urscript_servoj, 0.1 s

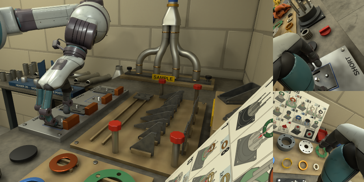R joints 138 60 -69 117 74 -106 70, 672 -297 322, 0 0 -100, 93 -36 0, 119, tips 21 -14 152, 30 130 154, 6 130 155. L joints -42 134 72 113 113 -45 -28, 649 41 35, 0 0 -100, -10 100 0, 50, tips 21 -23 153, 30 -93 154, 6 -94 155. Torso joints 322. Base. Camera 1069 -352 295, -38 87 -33, 91 40 2
servoj([2.4054, 1.0530, -1.2066, 2.0389, 1.2905, -1.8566, 1.2173]) # right
rq_move(0) # right
set_thumb([0.021, -0.014, 0.152]) # right
set_index([0.030, 0.130, 0.154]) # right
set_middle([0.006, 0.130, 0.155]) # right
servoj([-0.7398, 2.3344, 1.2575, 1.9655, 1.9637, -0.7902, -0.4965]) # left
rq_move(147) # left
set_thumb([0.021, -0.023, 0.153]) # left
set_index([0.030, -0.093, 0.154]) # left
set_middle([0.006, -0.094, 0.155]) # left
set_torso([0.322])
set_base([0.000, 0.000, 0.0000])

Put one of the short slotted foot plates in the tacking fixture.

servoj([2.4059, 1.0508, -1.2071, 2.0386, 1.2901, -1.8578, 1.2185]) # right
servoj([-0.7188, 2.3028, 1.2795, 1.9397, 2.0204, -0.8448, -0.5531]) # left
set_thumb([0.021, -0.022, 0.153]) # left
set_middle([0.006, -0.093, 0.155]) # left
set_base([0.000, 0.000, -0.0002])
